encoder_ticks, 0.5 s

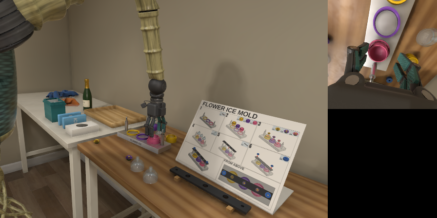R joints 123 5 -3 107 1 -15 -84, 692 -284 83, 1 0 -100, 98 -22 1, 76. Torso joints 824. Base. Camera -172 -769 451, 86 44 -25, 47 -88 6
3450,2102,2011,3267,2057,1876,1095,76,824,0,0,2048

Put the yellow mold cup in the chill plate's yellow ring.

3404,2124,2011,3117,2040,1770,1092,76,824,0,0,2048
